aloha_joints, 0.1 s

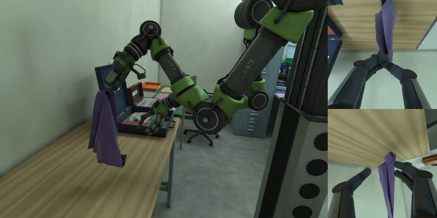R joints -18 -17 115 -20 -41 -95, 500 -54 984, 48 59 -65, -77 64 1, 50, tips 0 -34 145, 12 33 147, -12 33 146. L joints -26 20 118 -50 -109 -92, 595 87 1188, 54 -10 -84, 18 98 0, 0, tips 0 2 142, 12 4 144, -12 -2 146. Torso joints 745. Base. Camera 291 768 1356, 14 -94 -31, -99 -16 5
[-0.446, 0.346, 2.060, -0.879, -1.894, -1.603, 0.00, 0.000, 0.002, 0.142, 0.012, 0.004, 0.144, -0.012, -0.002, 0.146, -0.310, -0.301, 2.016, -0.355, -0.715, -1.659, 0.40, 0.000, -0.034, 0.145, 0.012, 0.033, 0.147, -0.012, 0.033, 0.146, 0.745, 0.000, 0.000, 0.000]

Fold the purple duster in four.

[-0.446, 0.346, 2.060, -0.879, -1.894, -1.603, 0.00, 0.000, -0.021, 0.127, 0.012, 0.021, 0.133, -0.012, 0.020, 0.132, -0.297, -0.286, 1.991, -0.310, -0.689, -1.682, 0.40, 0.000, -0.034, 0.146, 0.012, 0.033, 0.146, -0.012, 0.034, 0.146, 0.745, 0.000, 0.000, 0.000]
